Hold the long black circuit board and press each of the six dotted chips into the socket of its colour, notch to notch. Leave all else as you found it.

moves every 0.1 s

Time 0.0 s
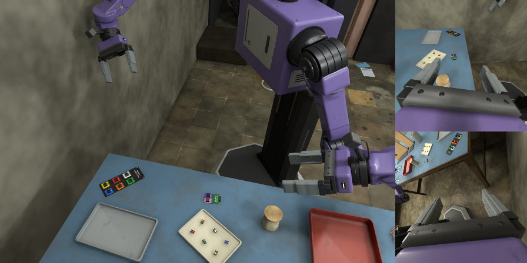C544 R437639460526566430410542506094e484563539 L554634354413541529538516591094e612666402

hold
L500497500
L499492500500499500500
L496488498501496499500
L492485495501491498500
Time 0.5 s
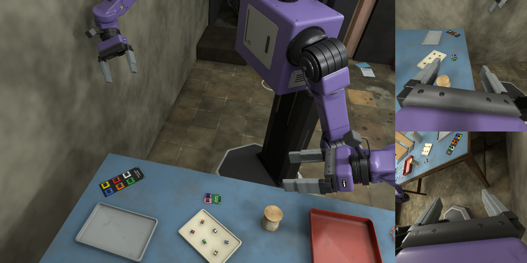C544 R437639460526566430410542506094e484563539 L553633354413541528537516591094e612666401

L487487492502486497500
L483490490503481497500
L480494488504477497500
L478497487504475496500
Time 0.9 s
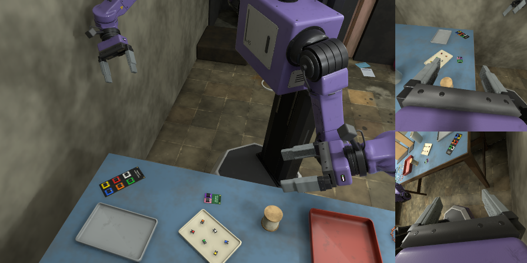C544 R437639460526566430410542506094e484563539 L549629351411543514521512597094e605667400

L478498486505474496500
L478499486505474497500
L478499486505474497500
L478500486505474498500
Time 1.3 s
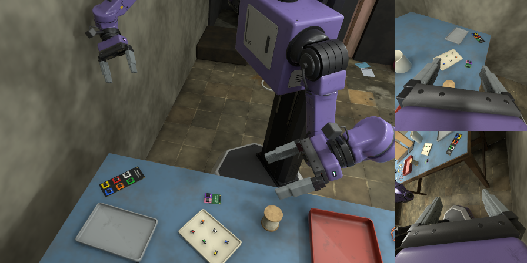C544 R437639460526566430410542506094e484563539 L542629347412547492494507600094e597670402

L479501487505475498500
L482503488505477499500
L485507491504481499500
L489512493503485499500
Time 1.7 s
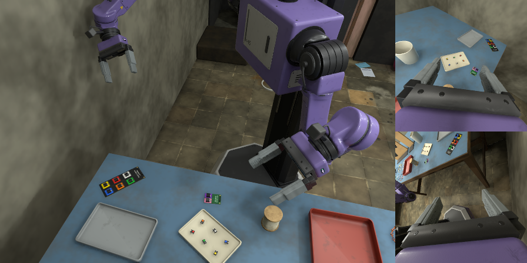C544 R437639460526566430410542506094e484563539 L535630343418550473470502595094e591671406

L492514495502490499500
L496512497
L498508499
hold
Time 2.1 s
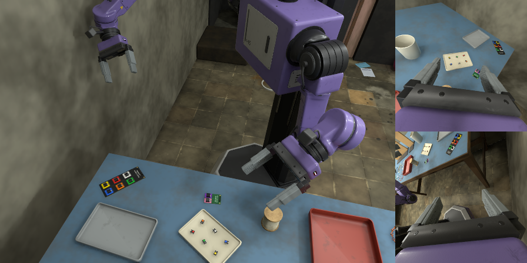C544 R437639460526566430410542506094e484563539 L533634342421551467461500592094e588673410

L500502500
hold
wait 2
L500499499500499501500
L501496497500498502500
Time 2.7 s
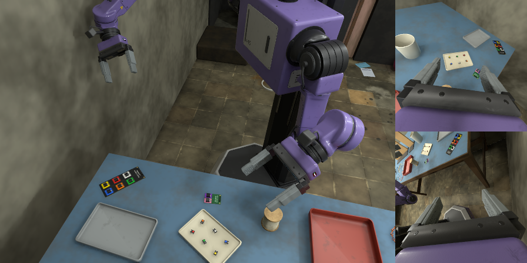C544 R437639460526566430410542506094e484563539 L533635342421551466461500592094e588673411

L502491495500497504500
L504486492501496507500e485499495
L505480489501495509500e479498493
L507475486501494512500e474497491
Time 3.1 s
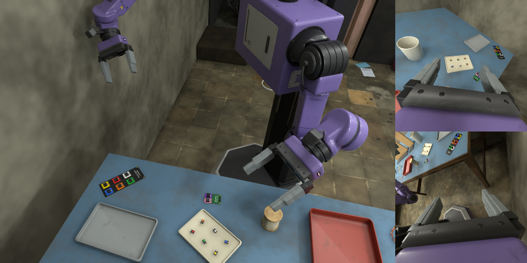C544 R437639460526566430410542506094e484563539 L534631340419546464458497591094e584673410

L510470483501492515500e470495490
L513466481502491518500e466493488
L517462480503490521500e462490486
L521459479504490524500e458487485
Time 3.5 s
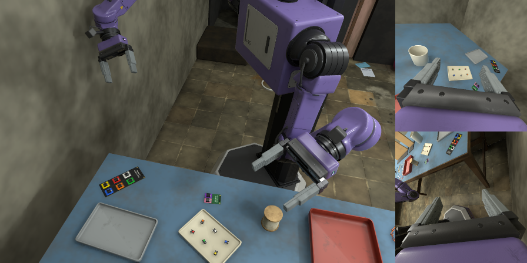C544 R437639460526566430410542506094e484563539 L538621334416532457451487586094e575671406

L525458479505489526500e454483484
L529457479505489529500e451479483
L533458479506489532500e449474483
L537460480507489535500e447469482
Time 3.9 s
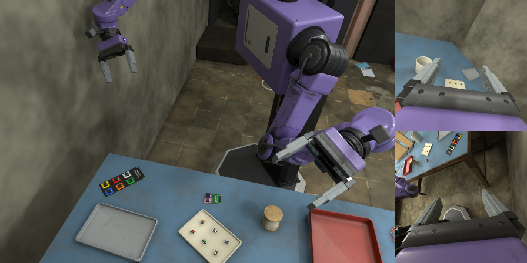C544 R437639460526566430410542506094e484563539 L546608327415510449449467579094e560665401

L541464482509490538500e446462482
L543469483509492540500e446456482
L544474485510493542500e447450483
L544481487510495545500e449444485
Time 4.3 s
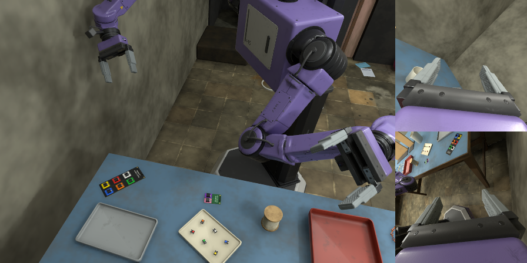C544 R437639460526566430410542506094e484563539 L559597322422481441461441571094e544653395

L542487489511497547500e452438486
L539494491511499549500e456432488
L534499492511501550500e462427489
L528505493510504551500e467422491
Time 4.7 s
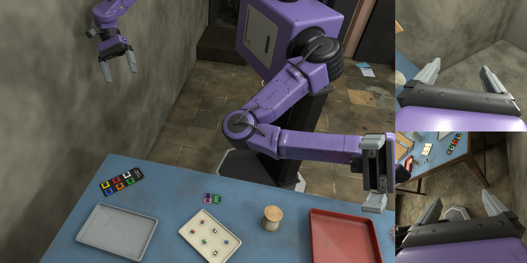C544 R437639460526566430410542506094e484563539 L572594319441452435496421562094e530633391

L520509495509506552500e475419493
L512511496508508552500e480417497
Re500500499 L504512497507510552500e488416499
L495511498506512552500e495416502
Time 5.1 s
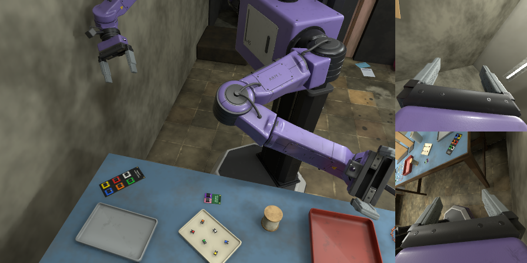C544 R437639460526566430410542506094e484563539 L577597317469433433544427552094e523608389

L487509499505513551500e503417504
L481505500503515550500e509418506
L475500501502515549500e515420510
L470495503500516548500e521425511
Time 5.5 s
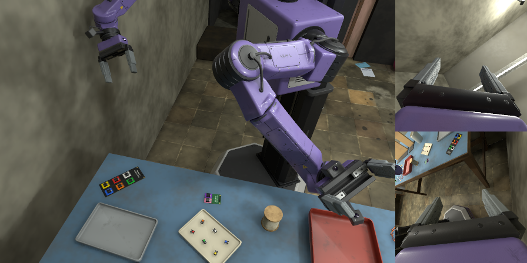C544 R437639460526566430410542506094e484563539 L573600317498427432583461540094e524582391

L467489505499516546500e526430513
L465484506497517544500e529435514
L465479507497516542500e532441516
L466475509496516540500e534447516
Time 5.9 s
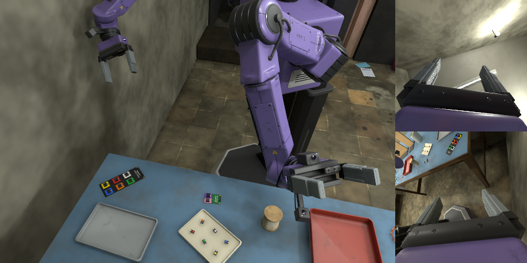C544 R437639460526566430410542506094e484563539 L562596319522431431597507524094e533561395

L468471510495515537500e535452517
L471469512494514534500e536458516
L474468512494513531500
L477468512495512528500
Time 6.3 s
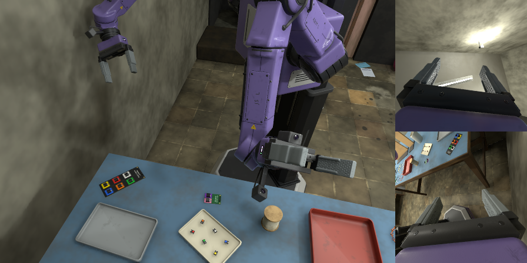C544 R437639460526566430410542506094e484563539 L552587322537439430589545508094e544547400

L481469512495511525500
L484471512495510522500
L487474511495508519500
L490477509496507516500
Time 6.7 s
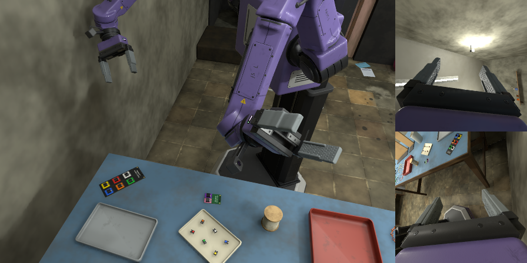C544 R437639460526566430410542506094e484563539 L547578326544446428575566496094e553539404

L493482508497505512500
L495487506497504509500
L497492504
hold
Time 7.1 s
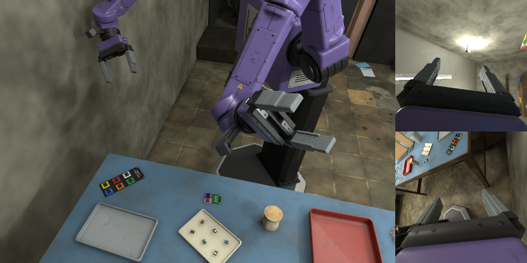C544 R437639460526566430410542506094e484563539 L545573328546449427567574491094e557537406

L499498500
hold
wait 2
L500501500
L497506499502501501500
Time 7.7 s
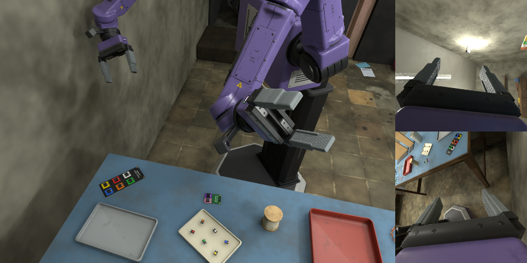C544 R437639460526566430410542506094e484563539 L545573328547449428566574490094e557537407

L491516497505503502500
L483530494510506503500
L474547493515509505500
L466564494521512508500
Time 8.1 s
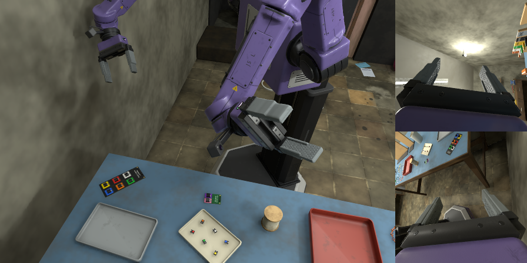C544 R437639460526566430410542506094e484563539 L541580327544457421563577493094e557538402

L459579497526514511500
L454589503531514515500
L450596510535514520500
L449597518539512524500
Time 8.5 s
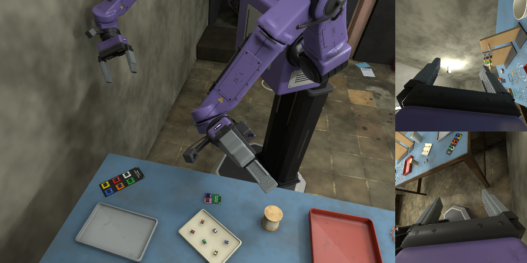C544 R437639460526566430410542506094e484563539 L527606327536488407552585509094e557545387

L449593525541510529500
L450584529542506533500
L453571530542501536500e529556442
L457556526541496539500e535559447
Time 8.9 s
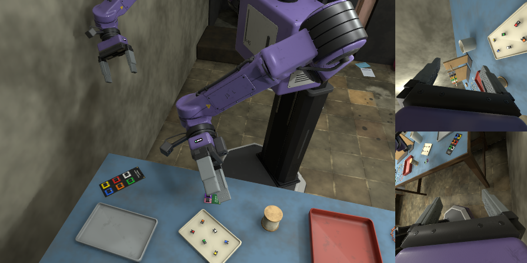C544 R437639460526566430410542506094e484563539 L511634335524539411526586544094e562560369

L463541518538491540500e542560453
L470526507535487540500e546559461
L478513495532484539500e549557469
L486502484528481537500e550551477
